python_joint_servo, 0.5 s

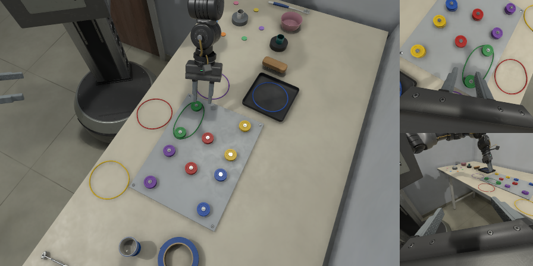R joints 72 46 -63 106 -46 39 -130, 483 -90 156, -21 93 -29, 93 28 23, 110. L joints 120 68 -120 99 -58 4 -75, 579 482 82, 47 -15 -87, -30 -96 0, 39. Torso joints 570. Camera 1096 424 843, -46 4 -89, 15 99 -3
right.servo_j([1.255, 0.799, -1.101, 1.845, -0.805, 0.672, -2.261])
right.gripper.move(0.110)
left.servo_j([2.090, 1.186, -2.086, 1.725, -1.010, 0.063, -1.313])
left.gripper.move(0.039)
torso.move(0.570)

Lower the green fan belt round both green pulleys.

right.servo_j([1.256, 0.799, -1.101, 1.844, -0.805, 0.672, -2.262])
left.servo_j([2.276, 1.311, -2.008, 1.912, -1.268, 0.101, -1.245])
left.gripper.move(0.078)
